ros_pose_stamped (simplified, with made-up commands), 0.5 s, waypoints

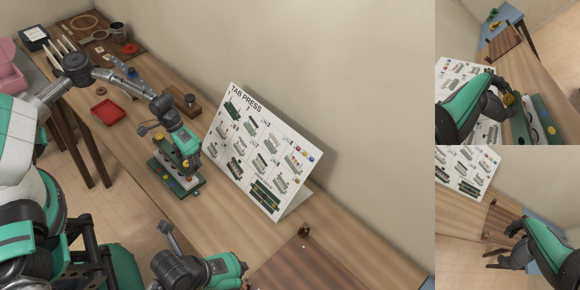R 439 -410 259, 1 0 -100, 100 -1 1, 50, tips 15 14 124, 24 79 126, 7 79 126, -10 40 66, -21 39 59. L 513 13 143, 0 1 -100, -41 91 1, 35, tips 15 -22 125, 24 -72 126, 7 -72 126, -10 -40 65, -21 -39 59. Base. Camera 313 -658 1064, 27 58 -77, 91 -42 0
right_pose: {position: {x: 0.4395, y: -0.4105, z: 0.2587}, orientation: {x: 0.711, y: 0.703, z: 0.000, w: 0.003}}
right_gripper: {position: 0.0498}
right_thumb: {thumb_x: 0.0147, thumb_y: 0.0144, thumb_z: 0.1239}
right_index: {index_x: 0.0240, index_y: 0.0792, index_z: 0.1259}
right_middle: {middle_x: 0.0067, middle_y: 0.0793, middle_z: 0.1257}
right_ring: {ring_x: -0.0099, ring_y: 0.0402, ring_z: 0.0659}
right_little: {little_x: -0.0210, little_y: 0.0393, little_z: 0.0592}
left_pose: {position: {x: 0.5133, y: 0.0132, z: 0.1428}, orientation: {x: 0.208, y: -0.978, z: -0.005, w: 0.001}}
left_gripper: {position: 0.0353}
left_thumb: {thumb_x: 0.0148, thumb_y: -0.0215, thumb_z: 0.1248}
left_index: {index_x: 0.0238, index_y: -0.0717, index_z: 0.1257}
left_middle: {middle_x: 0.0066, middle_y: -0.0719, middle_z: 0.1255}
left_ring: {ring_x: -0.0098, ring_y: -0.0401, ring_z: 0.0651}
left_little: {little_x: -0.0215, little_y: -0.0391, little_z: 0.0591}
base: {forward: 0.0000, left: 0.0000, turn_left: 0.000}

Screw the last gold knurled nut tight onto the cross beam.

right_pose: {position: {x: 0.4395, y: -0.4104, z: 0.2580}, orientation: {x: 0.710, y: 0.704, z: 0.001, w: 0.003}}
right_gripper: {position: 0.0499}
right_thumb: {thumb_x: 0.0145, thumb_y: 0.0145, thumb_z: 0.1239}
right_index: {index_x: 0.0240, index_y: 0.0793, index_z: 0.1259}
right_ring: {ring_x: -0.0100, ring_y: 0.0401, ring_z: 0.0659}
right_little: {little_x: -0.0211, little_y: 0.0393, little_z: 0.0590}
left_pose: {position: {x: 0.5135, y: 0.0119, z: 0.1431}, orientation: {x: 0.618, y: -0.786, z: -0.001, w: 0.001}}
left_gripper: {position: 0.0352}
left_thumb: {thumb_x: 0.0147, thumb_y: -0.0217, thumb_z: 0.1248}
left_index: {index_x: 0.0242, index_y: -0.0720, index_z: 0.1257}
left_middle: {middle_x: 0.0066, middle_y: -0.0718, middle_z: 0.1256}
left_ring: {ring_x: -0.0099, ring_y: -0.0401, ring_z: 0.0656}
left_little: {little_x: -0.0213, little_y: -0.0388, little_z: 0.0599}
base: {forward: 0.0001, left: 0.0002, turn_left: 0.000}
